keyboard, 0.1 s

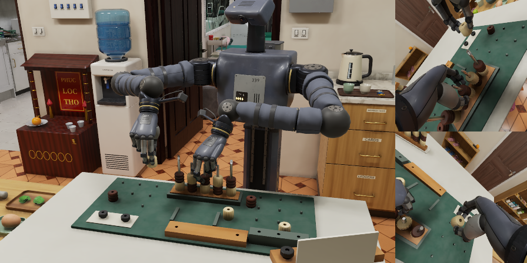R -148 471 1052, 0 100 0, -15 0 -99, 25, tips 15 26 124, 24 67 125, 6 66 125, -10 41 56, -22 42 51. L 13 546 1072, 0 100 0, 67 0 74, 29, tips 15 -22 125, 24 -66 125, 6 -66 125, -10 -43 56, -22 -42 51. Base. Camera 630, -1 35 94, 100 2 0

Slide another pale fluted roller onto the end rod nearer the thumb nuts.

R> d14 r17 w7 q1 x15 L> r2 z7 thumb 0 2 0 index 0 -2 0 middle 0 -2 0
